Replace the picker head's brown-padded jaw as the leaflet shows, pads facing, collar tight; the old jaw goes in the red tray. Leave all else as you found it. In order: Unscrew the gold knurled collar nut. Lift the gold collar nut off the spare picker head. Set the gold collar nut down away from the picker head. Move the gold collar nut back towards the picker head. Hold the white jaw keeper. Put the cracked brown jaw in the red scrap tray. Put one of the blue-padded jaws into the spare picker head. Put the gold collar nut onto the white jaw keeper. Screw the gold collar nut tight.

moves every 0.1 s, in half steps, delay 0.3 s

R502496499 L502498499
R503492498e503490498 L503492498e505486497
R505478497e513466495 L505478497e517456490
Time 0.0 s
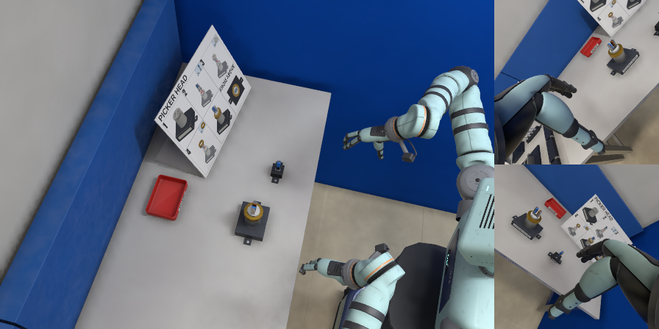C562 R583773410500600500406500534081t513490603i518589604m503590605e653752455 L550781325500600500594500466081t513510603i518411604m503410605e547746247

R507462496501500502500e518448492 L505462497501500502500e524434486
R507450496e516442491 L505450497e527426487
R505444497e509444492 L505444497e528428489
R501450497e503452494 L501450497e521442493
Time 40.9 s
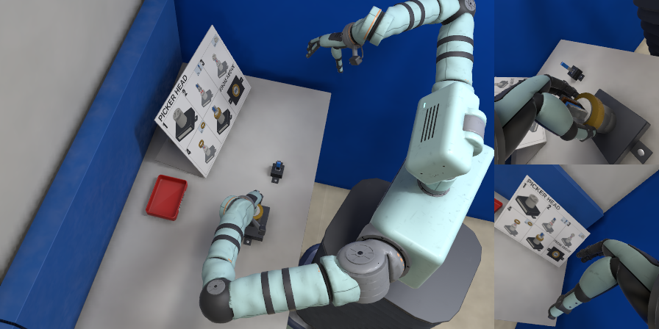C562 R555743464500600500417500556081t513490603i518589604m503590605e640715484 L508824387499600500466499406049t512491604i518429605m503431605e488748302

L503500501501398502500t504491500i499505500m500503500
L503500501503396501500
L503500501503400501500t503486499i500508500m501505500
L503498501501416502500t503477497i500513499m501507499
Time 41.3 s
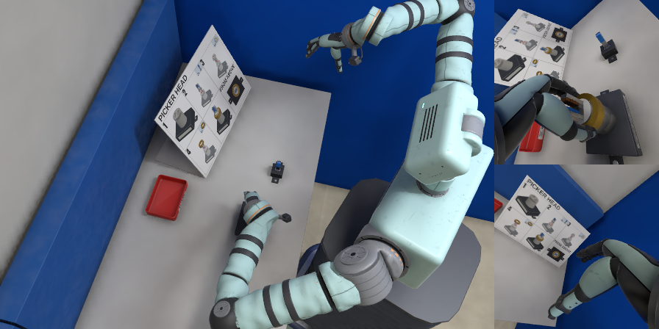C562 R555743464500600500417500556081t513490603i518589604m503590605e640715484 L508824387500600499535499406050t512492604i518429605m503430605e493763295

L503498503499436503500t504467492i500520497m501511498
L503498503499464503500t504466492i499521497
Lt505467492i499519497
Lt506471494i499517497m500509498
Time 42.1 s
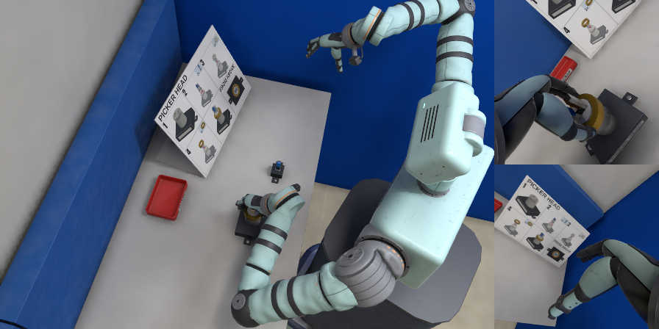C562 R555743464500600500417500556081t513490603i518589604m503590605e640715484 L509824387500600501591500458049t512492604i517430605m503431605e504786306

Rt500507501i500493501m500492500 L503488501t504491500i499504500
Rt500511501i500489501m500488500 L503474501t504486499i500506499m501503499
Rt500512500i500488500m500488500 L503458501t503478497i500512499m501506499
Rt500507500i500495500m500498500 L500446500t502468493i500520497m501510498e489486510
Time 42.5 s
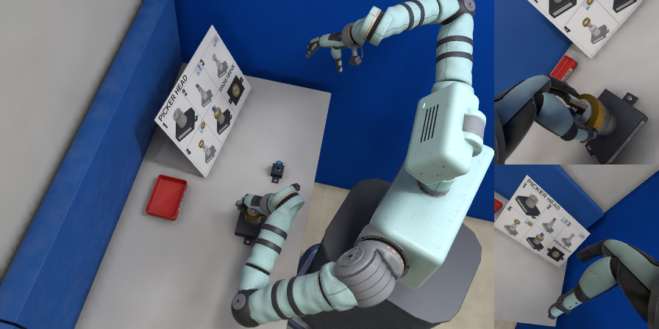C562 R555743464500600500417500556081t513491604i518588605m503589605e640715484 L508824387500600501591500459051t512493605i517429606m503431606e505786307

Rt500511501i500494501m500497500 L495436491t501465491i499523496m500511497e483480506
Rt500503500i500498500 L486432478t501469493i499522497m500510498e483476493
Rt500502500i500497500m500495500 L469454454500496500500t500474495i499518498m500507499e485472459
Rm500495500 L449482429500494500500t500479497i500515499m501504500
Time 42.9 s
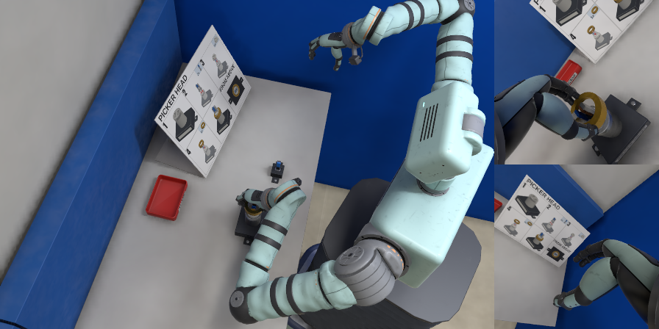C562 R555743464500600500417500556062t513503604i518576605m503578605e640715484 L508814387500600501591500459048t515491605i518428605m503432605e503785308

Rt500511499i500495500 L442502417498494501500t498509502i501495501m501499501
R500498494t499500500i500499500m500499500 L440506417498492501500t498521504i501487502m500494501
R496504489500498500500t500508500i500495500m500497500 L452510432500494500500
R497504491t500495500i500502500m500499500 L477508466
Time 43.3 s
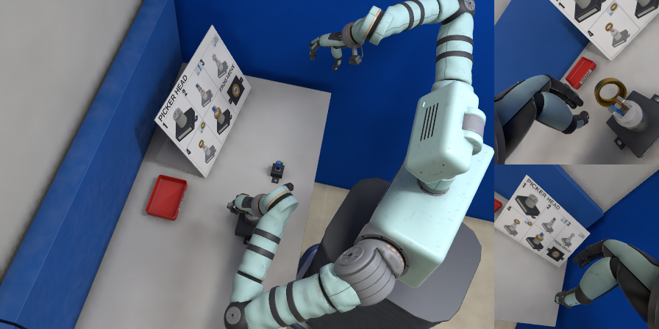C562 R555743464500600500417500556055t513506605i518573606m503574605e640715484 L500807376500600501592500462015t515469601i517444604m503438604e500778298

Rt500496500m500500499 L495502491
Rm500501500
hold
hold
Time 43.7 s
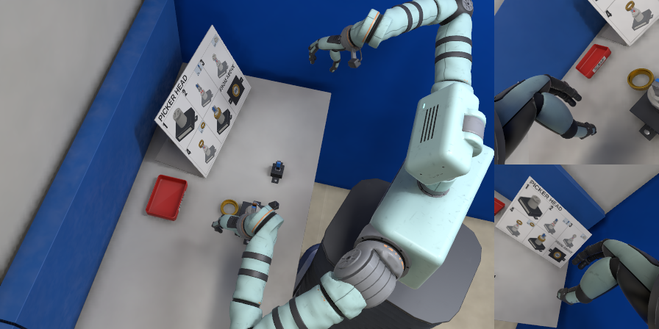C562 R554744462500600500417500555047t513511605i518570606m504572605e639715484 L492809365500600501593500464043t513488605i518432606m503433605e502772282

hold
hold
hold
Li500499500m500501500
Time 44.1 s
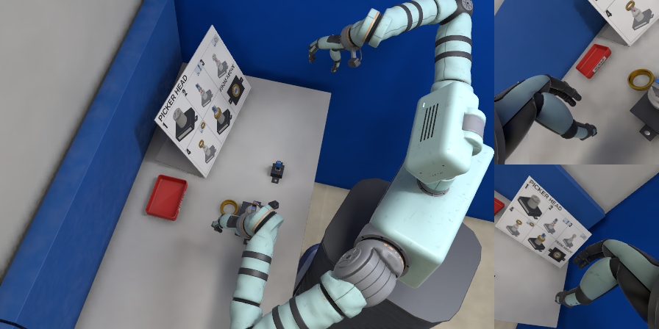C562 R554744463500600500417500555054t512506605i518572606m504573605e639715484 L492809365500600501593500465045t513490605i518432606m503432605e502772282

Lt500505500i499493500m500510496
Lt500513500i497486500m501525481
Lt500518499i496482499m502529465
Lt500517498i496485498m501520466
Lm501509477
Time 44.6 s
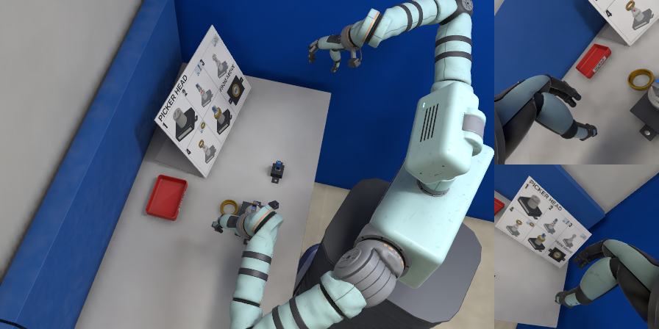C562 R554744463500600500417500555054t512506605i518572606m504573605e639715484 L492809365500600501593500465046t513492605i517428606m503438603e502772282

hold
Lm500501495
Li500501500m500500496
L499500503502504499500t500496501i500505501
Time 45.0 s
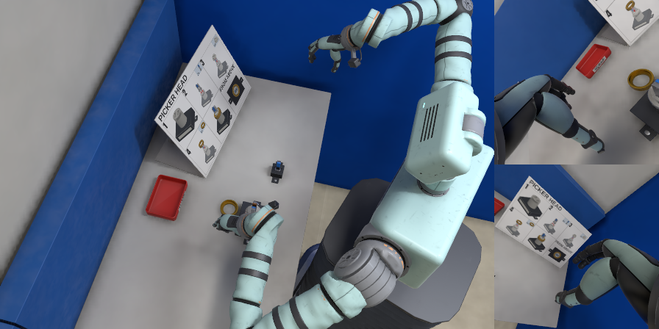C562 R554744463500600500417500555054t512506605i518572606m504573605e639715484 L492809365500600501593500465060t513510604i513411604m505463567e502772282

L495504510505510496500i500505501
L492508520507518491500t500495501i500504500
L491512527510526488500t500497501i500499500
L488516532512530487500t500486502i500508501m500500499
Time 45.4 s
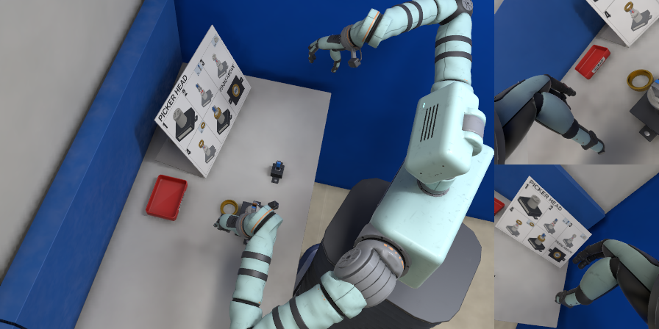C562 R554744463500600500417500555054t512506605i518572606m504573605e639715484 L492809365500600501593500463058t513510603i513414605m505464563e502772282

L486516533514530486500t500497500i500497499m500499500
L486514533514530486500t500491501i500505501m500500499
L486514533514530486500t501478499i501520500m500500498
L486516533514530484500t500499500i500501500m500500501
